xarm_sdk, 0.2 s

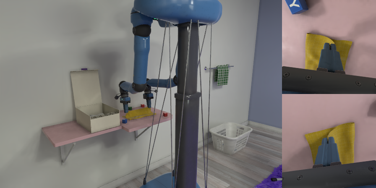R 422 -107 61, -13 -1 -99, -99 4 13, 2. L 430 140 62, -14 1 -99, 99 -4 -14, 2. Base. Camera -950 1022 556, 78 -59 -21, -61 -80 -1
right.set_servo_cartesian([422.3, -106.7, 60.7, 172.3, -0.6, -92.3])
right.set_gripper_position(18)
left.set_servo_cartesian([429.8, 140.1, 61.6, -171.9, 0.0, 87.9])
left.set_gripper_position(17)
base.move(0.0, 0.0, 0.0)

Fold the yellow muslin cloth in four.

right.set_servo_cartesian([421.1, -106.9, 61.1, 172.4, -0.7, -92.3])
right.set_gripper_position(0)
left.set_servo_cartesian([428.8, 141.0, 61.5, -172.0, -0.1, 87.9])
left.set_gripper_position(0)
base.move(0.1, -0.1, 0.0)
